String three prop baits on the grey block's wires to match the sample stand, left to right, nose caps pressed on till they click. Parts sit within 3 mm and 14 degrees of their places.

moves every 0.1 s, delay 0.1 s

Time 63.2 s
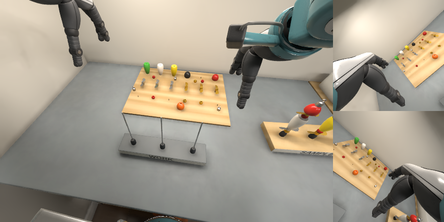C550 R542554314500600500519500598096t515488623i521606624m504606625e608518271 L458540330500600500481500402096t515512623i521394624m504394625e388522290 E511550

hold
E490500
E464500
E432500
E408500
E402500
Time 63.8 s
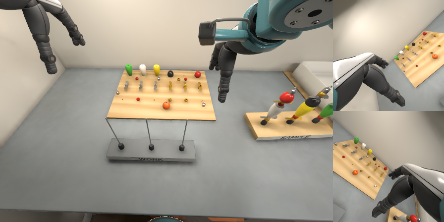C550 R527554320500600500501500600096t515488623i521606624m504606625e599518289 L441540321500600500499500400096t515512623i521394624m504394625e380522269 E501550

E417500
E447500
hold
hold
hold
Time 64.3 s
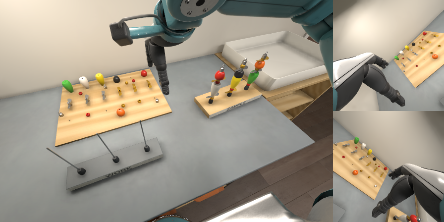C550 R495554323500600500467500594096t515488623i521606624m504606625e574518319 L414540295500600500533500405096t515512623i521394624m504394625e374522225 E481550

hold
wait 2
L505497503
L511493507
L519488512500501502500
L524485516500501503500
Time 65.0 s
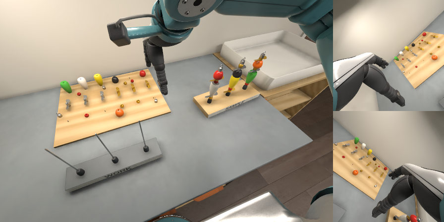C550 R495554323500600500467500594096t515488623i521606624m504606625e573518319 L416539296500600500533500406096t515512623i521394624m504394625e375521227 E481550

L530481520499501504500
L534478522499502505500e528472536
L538476523499503506500e532465530
L538476523500502506500e536465527
L535479522500502505500e535468520
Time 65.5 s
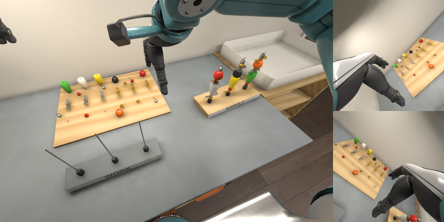C550 R495554323500600500467500594096t515488623i521606624m504606625e573518319 L432529306492600498530501405096t515512623i521394624m504394625e387508244 E481550

L530482520500502504500e533474516
L524484516e527482513
L519487512
L511493507
hold
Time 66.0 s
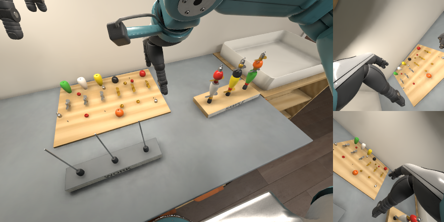C550 R495554323500600500467500594096t515488623i521606624m504606625e573518319 L446520316486599498528502404096t515512623i521394624m504394625e403496253 E481550

hold
hold
L500500500500500501500
L500500500
hold
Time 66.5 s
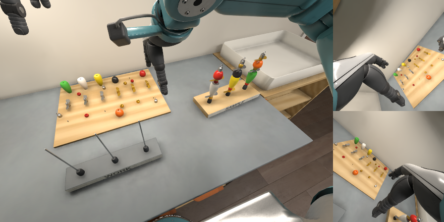C550 R495554323500600500467500594096t515488623i521606624m504606625e573518319 L447519317486599498528502404096t515512623i521394624m504394625e404496254 E481550

R500497499e498504502 L500497499e499503503
R500489499e495510503 L500489498e500508511
R500481499501500500500e492510502 L501481498501500500500e503508515
R500477499e491507500 L501477499e506504515
R500478500500500500500e491505499 L500478500500500500500e508502513
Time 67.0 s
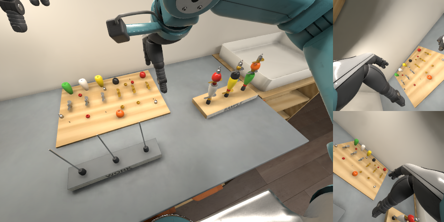C550 R494554325500600500467500594096t515488623i521606624m504606625e571524322 L447518318486599499528503404096t515512623i521394624m504394625e404501259 E481550

R500484501e491508498 L499484502e508501510
R500494502e491516500 L499494503499500500500
Re493515501
hold
L500499500
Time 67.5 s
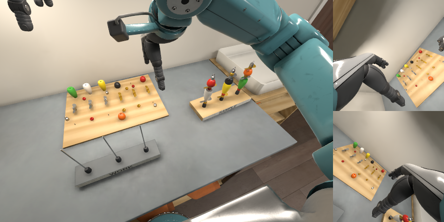C550 R493555328500600500467500594096t515488623i521606624m504606625e565537325 L445520321486599498528502404096t515512623i521394624m504394625e405510267 E481550

hold
hold
R500500501
R501500501 B499500501
R502500502500501500500 B499499503
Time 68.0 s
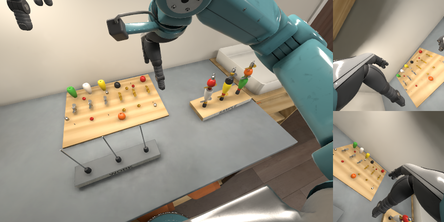C550 R493555328500600500467500594096t515488623i521606624m504606625e565537324 L445519321486599498528502404096t515512623i521394624m504394625e405510266 E481550

R503500502 B498499506
R504500503499502500500 B497498508
R505500504500502500500 B496498509
R506499504500503500500 B496498511
R507500505500503500500 L500500500 B495497513
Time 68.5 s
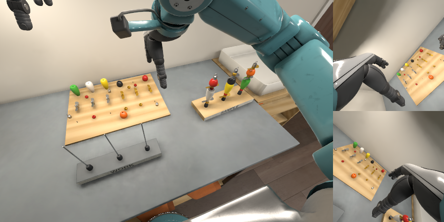C550 R495555329500600500469500595096t515488623i521606624m504606625e566538324 L445519321486599498528502404096t515512623i521394624m504394625e405510266 E481550

R507500506500503500500 B494497514
R509500506500503500500 B493497515
R509499506500503500500 B493496517
R510500507500504500500 B493496519
R511500508500504500500 B492496520
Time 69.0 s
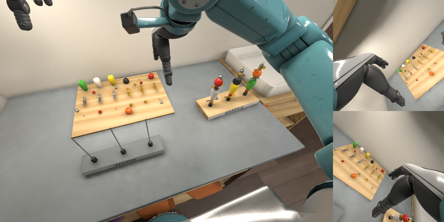C550 R498555332500600500474500596096t515488623i521606624m504606625e569538324 L445519321486599498528502404096t515512623i521394624m504394625e405510265 E481550

R511500508500504500500 B492495521
R512500507500505500500 B492495522
R513500508500505500500 B491495522
R513500508500505500500 B490495523
R514500507500505499500 B490495524
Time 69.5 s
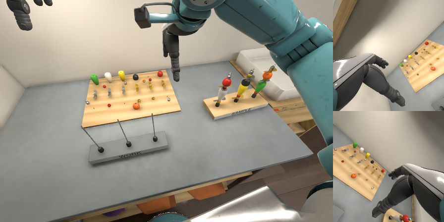C550 R505555337500600500482500598096t515488623i521606624m504606625e574538323 L445519321486599498528502404096t515512623i521394624m504394625e405510266 E481550

R515500507500505499500 B491495524
R514500508500505500500 B491495523
R514500508500505500500 B491495523
R514500507501505500500 B491495524
R514500506501505500500e512497496 B491495524
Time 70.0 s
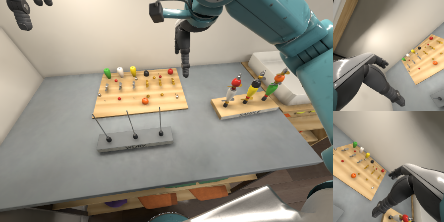C550 R512555341500600499491501600096t515488623i521606624m504606625e580539322 L445519321486599498528502404096t515512623i521394624m504394625e405510266 E481550

R514500506500505500500e512497496 B491495523
R514500506500504500500e511497496 B491495522
R513500505500504500500e510498496 B491495521
R513500505500504500500 B492495520
R512500504500504500500 B492496519
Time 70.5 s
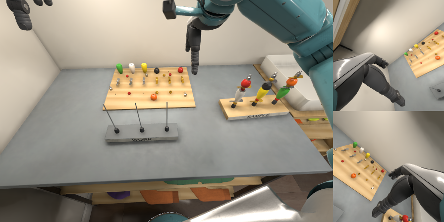C550 R519555344500600500499500600096t515488623i521606624m504606625e585538320 L445519321486599498528502404096t515512623i521394624m504394625e405509265 E481550

R511500504500504500500 B493496518
R510500503500504500500 B493496517
R510500503500503500500 B494497515
R509500503500503500500 B495497513
R507500502 B496498511
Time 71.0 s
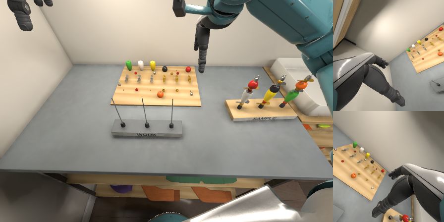C550 R525555346500600500506500600096t515488623i521606624m504606625e589538318 L445520321486599498528502404096t515512623i521394624m504394625e405510265 E481550

R506500502500502500500 B496498510
R505500502500502500500e504497498 B496498508
R504500501e504496498 B497498507
R503500501500501500500 B498499505
R501500501
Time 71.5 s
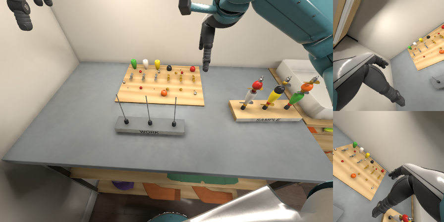C550 R529555347500600500510500599096t515488623i521606624m504606625e592537317 L445519321486599498528502404096t515512623i521394624m504394625e405510266 E481550

hold
R501500500 B500500501
R503500501500501500500 B499500504
R504500502 B497500506
R506500502500502500500 B496500507
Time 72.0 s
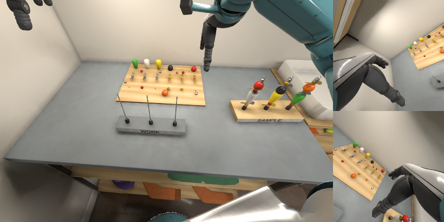C550 R529555347500600500511500599096t515488623i521606624m504606625e593537316 L445519321486599498528502404096t515512623i521394624m504394625e405510266 E481550

R508499502500502500500 B496500509
R510500503500502500500 B495500511
R510500504500503500500 B494500513
R512500503500503500500 B493499515
R513500503500503500500 B493499516
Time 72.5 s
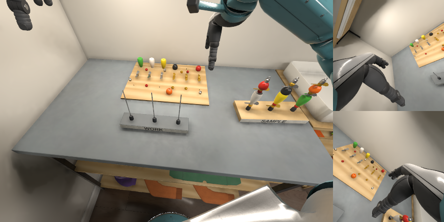C550 R534555349500600500515500599096t515488623i521606624m504606625e596537315 L445519321486599498528502404096t515512623i521394624m504394625e405510266 E481550

R515500504500503500500 B493500517
R516500504500504499500 B492500518
R516500504500504499500 B491499520
R518500503500505500500 B490499521
R519500504500505500500 B490500522
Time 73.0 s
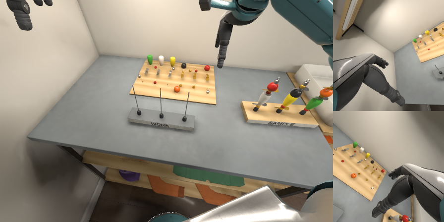C550 R541554351500600500521500598096t515488623i521606624m504606625e601538312 L445519321486599498528502404096t515512623i521394624m504394625e405510266 E481550

R519500504500505500500 B490500523
R519500503500505500500 B490499523
R520500503500505500500 B490499523
R521500503500505500500 B489499524
R520500503500505500500 B489500524
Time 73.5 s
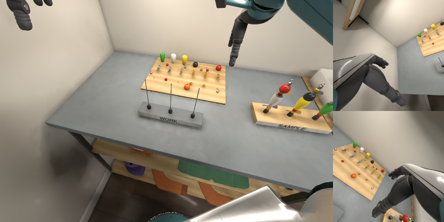C550 R551555352500600500530500595096t515488623i521606624m504606625e606538308 L445519321486599498528502404096t515512623i521394624m504394625e405510266 E481550

R520500502500505500500 B489500524
R520500501500505500500 B490499524
R521500501501505500500 B490499523
R520500501501504500500 B490500523
R519500501500504500500 B490500522
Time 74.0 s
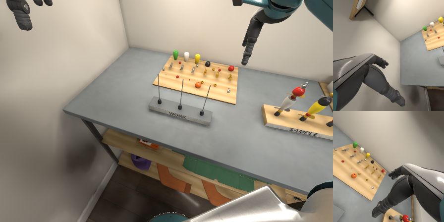C550 R562555354500600500539500592096t515488623i521606624m504606625e612538302 L445519321486599498528502404096t515512623i521394624m504394625e405510266 E481550

R518500500500505499500 B490499521
R518500500500505499500 B491499520
R517500500500504500500 B492500519
R515500500500503500500 B492500518
R513500499500503500500 B492500517
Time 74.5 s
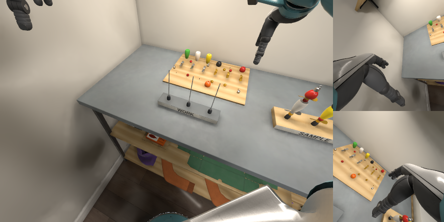C550 R572555354500600500546500589096t515488623i521606624m504606625e617538297 L445519321486599498528502404096t515512623i521394624m504394625e405510266 E481550

R514500499500503500500 B493499515
R512500499500503500500 B494499514
R510500500500503500500 B495500512
R508500500 B496500510
R507500499500502500500 B496500508
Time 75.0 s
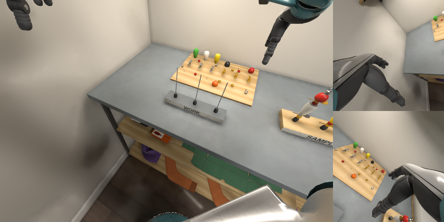C550 R578555353500600500550500586096t515488623i521606624m504606625e620538294 L445519321486599498528502404096t515512623i521394624m504394625e405510266 E481550

R506500499 B497500506
R504500499 B498500505
R502500500
hold
hold
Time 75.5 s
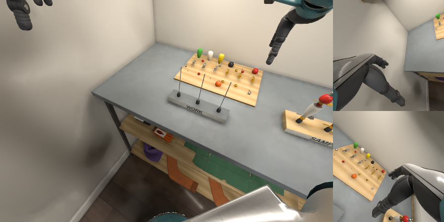C550 R581554353500600500552500586096t515488623i521606624m504606625e621537292 L445519321486599498528502404096t515512623i521394624m504394625e405510266 E481550

hold
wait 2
Ri498500500m500487500
Ri496500500m500461491
Ri495500500m501444468
Rm502455454
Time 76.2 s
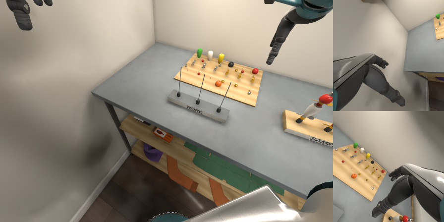C550 R581555353500600500552500586094t515488623i519605624m504589624e621537292 L445519321486599498528502404096t515512623i521394624m504394625e405510266 E481550

Ri498500500m502478461
hold
Rm500499493
Rm500500498
R500502502t500504501i500496501
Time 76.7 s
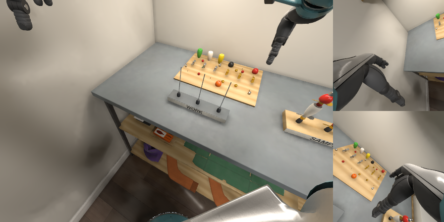C550 R581554353500600500552500586072t515488623i516605624m506544575e621537292 L445519321486599498528502404096t515512623i521394624m504394625e405510266 E481550

R500506507t500510501i500490501
R500512512501500501500t500512501i500488501
R499521515503500503500t500511499i500487495
R499531516504500505500t500510494i500487488
R500539517506499508500t500512487i500487483
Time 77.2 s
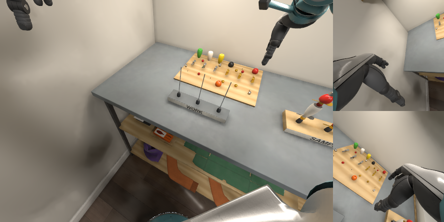C550 R581560357498600501552500585052t515500624i516591624m506544575e621539292 L445519321486599498528502404096t515512623i521394624m504394625e405510266 E481550

R500544518508499509500t501512484i501489488
R500546519508500510500t501510488i501492494
R499546519508500510500i500497499
R499547519508499510500i500498500
R500547518508499509500t500502500
